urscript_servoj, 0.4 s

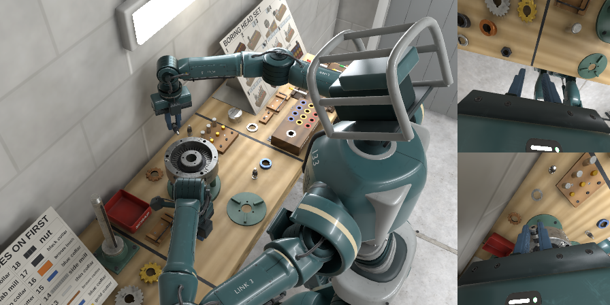R joints 90 2 -91 39 -87 88 -107, 612 -50 172, 0 3 -100, -59 -81 -2, 17. L joints 117 73 -113 136 -83 87 62, 313 270 200, 0 0 -100, 2 -100 0, 34. Torso joints 386. Base. Camera -70 725 1219, 35 -55 -76, -85 -53 0
servoj([1.5786, 0.0395, -1.5955, 0.6875, -1.5236, 1.5442, -1.8661]) # right
rq_move(216) # right
servoj([2.0481, 1.2801, -1.9743, 2.3708, -1.4428, 1.5157, 1.0837]) # left
rq_move(176) # left
set_torso([0.386])
set_base([0.000, 0.000, 0.0000])

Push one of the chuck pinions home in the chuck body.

servoj([1.5596, -0.0273, -1.6127, 0.5347, -1.5444, 1.5325, -2.0479]) # right
rq_move(255) # right
servoj([2.0472, 1.2803, -1.9743, 2.3700, -1.4409, 1.5150, 1.0825]) # left
set_base([0.000, 0.000, -0.0003])
